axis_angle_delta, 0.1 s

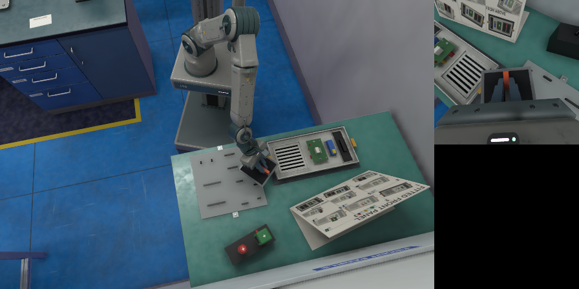R 530 364 110, 26 51 -82, 90 -44 1, 11. Base. Camera 878 271 1176, -36 -10 -93, -19 98 -3

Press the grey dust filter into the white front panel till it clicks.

position: -2.4 3.6 -0.1; rotation: 0.00 0.00 -1.00 10.0; gripper: 0.0
base: 0.0 0.0 0.0
